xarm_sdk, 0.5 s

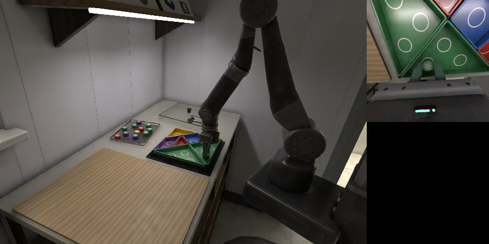R 384 83 35, 0 0 -100, 39 -92 0, 29. Base. Camera -76 727 548, 63 -66 -42, -71 -71 6
arm.set_servo_cartesian([383.9, 83.3, 35.3, -179.8, 0.1, 23.1])
arm.set_gripper_position(223)
base.move(0.0, 0.0, 0.0)

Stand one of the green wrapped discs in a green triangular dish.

arm.set_servo_cartesian([383.7, 83.3, 35.8, -179.8, 0.1, 23.6])
arm.set_gripper_position(323)
base.move(-0.2, -0.2, 0.0)
